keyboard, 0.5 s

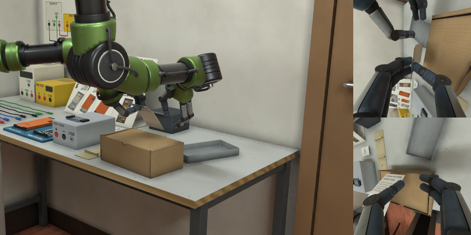R -2 339 1392, -14 88 46, 73 41 -55, 30, tips 0 -24 145, 12 23 147, -12 23 147. L -106 305 1402, 59 50 64, -34 87 -36, 0, tips 0 7 144, 12 -6 146, -12 -5 146. Base. Camera 494, 1 24 97, 100 -3 0

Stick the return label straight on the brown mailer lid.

L> a4 f21 s4
